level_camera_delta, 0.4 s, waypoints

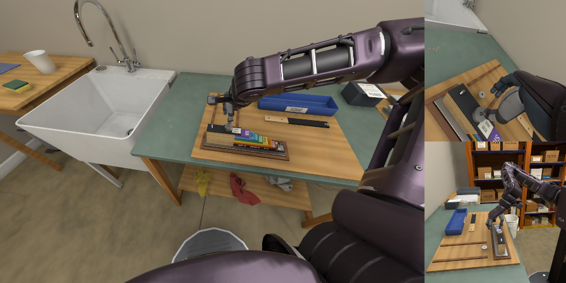R 53 319 359, -1 100 0, -10 0 100, 32, tips 12 17 104, 20 62 106, 5 62 105, -8 34 55, -18 33 50. Base. Camera 1304, 0 79 62, 100 0 0

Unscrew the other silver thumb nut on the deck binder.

R500519478499518500500t500500500i500500500m500500500r500500500l500500500 B500500500
